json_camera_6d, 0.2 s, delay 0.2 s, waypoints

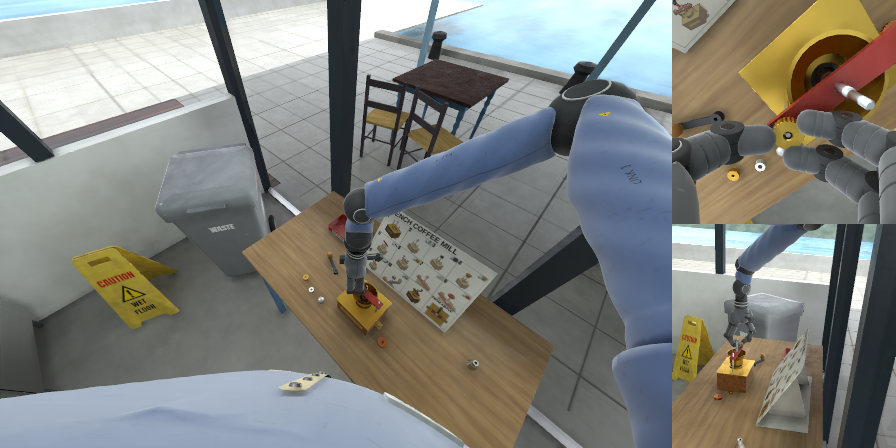R 60 197 851, -1 64 77, 2 77 -64, 10, tips 0 -18 158, 15 19 161, -15 10 158. Camera 953, 0 -64 -77
{"arm": {"position": [0.060, 0.197, 0.851], "rotation": [1.000, -0.015, 0.019, 0.023, 0.771, -0.637], "gripper": 0.010, "thumb": [0.000, -0.018, 0.158], "index": [0.015, 0.019, 0.161], "middle": [-0.015, 0.010, 0.158]}}

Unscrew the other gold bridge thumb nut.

{"arm": {"position": [0.063, 0.195, 0.847], "rotation": [0.990, -0.098, 0.099, 0.139, 0.766, -0.628], "gripper": 0.000, "thumb": [0.000, -0.013, 0.155], "index": [0.015, 0.008, 0.156], "middle": [-0.015, 0.013, 0.159]}}
